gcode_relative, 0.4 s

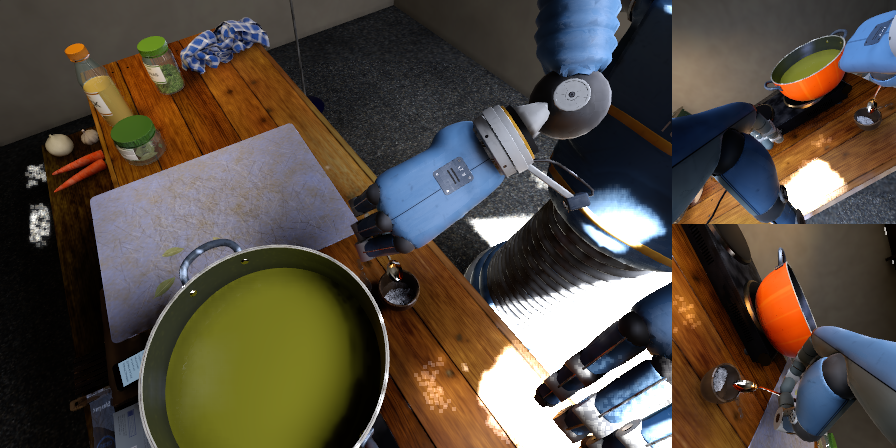R 761 -104 130, 25 -49 -84, 96 20 17, 0, tips 29 62 176, 34 86 178, 11 71 106, -18 67 94. L 643 215 189, 0 0 -100, -100 0 0, 154, tips 27 17 196, 37 -167 198, 7 -168 200, -22 -169 194. Camera 958 172 649, -24 -52 -82, -87 50 -6

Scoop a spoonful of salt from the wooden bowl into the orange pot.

T1 G91 G1 X-3.2 Y-0.8 Z-14.0 A1.5 B-3.1 C-3.2 S0.0
T1 M100 (middle) 0.0 -0.1 1.4
T1 M100 (ring) 0.0 -0.3 1.5
T2 G91 G1 X0.3 Y0.0 Z-0.2
